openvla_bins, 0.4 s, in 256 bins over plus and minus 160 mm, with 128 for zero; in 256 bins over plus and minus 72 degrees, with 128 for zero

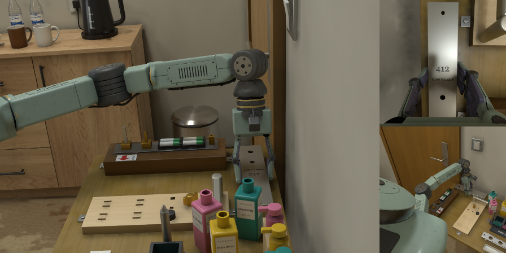R 147 106 1153, 7 98 18, -100 6 6, 57. Base. Camera 610, -8 -91 -41

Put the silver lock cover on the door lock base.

128 124 126 128 128 128 96 128 128 128
